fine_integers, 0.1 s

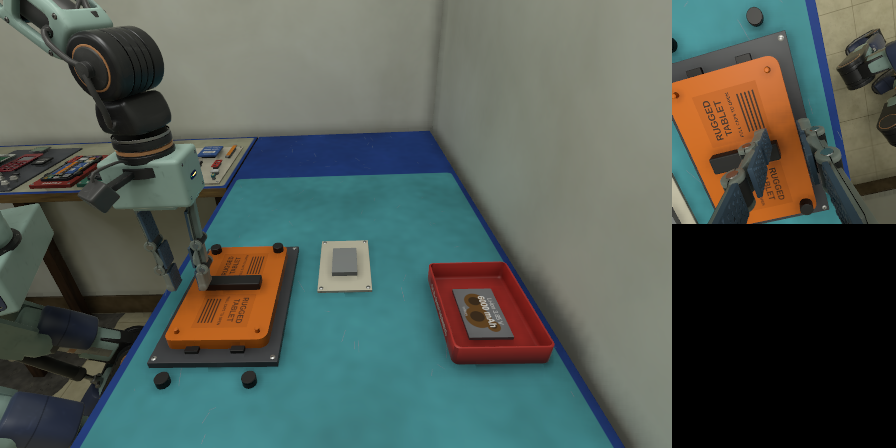R 380 -264 70, 1 0 -100, -92 40 -1, 32. Base. Camera 429 -744 400, 30 80 -52, 93 -38 -4
37989,-26351,6977,-17186,26192,-62,3215,0,0,0

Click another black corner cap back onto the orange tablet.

35787,-31394,6977,-17201,26233,-106,3215,-9,6,1
